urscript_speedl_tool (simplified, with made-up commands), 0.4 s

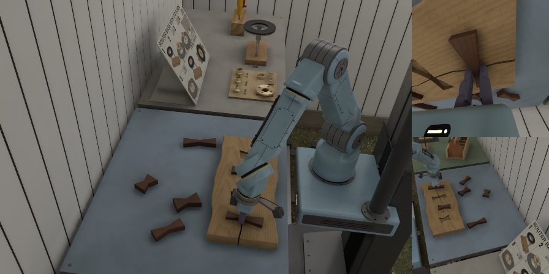R 126 921 753, -8 100 1, -26 -1 -97, 12. Camera 970, 2 64 77, 100 -3 0

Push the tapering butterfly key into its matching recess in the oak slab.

speedl(in_tool([0.000, 0.000, 0.005, 0.00, 0.00, 0.00]), a=5)
rq_move(158)
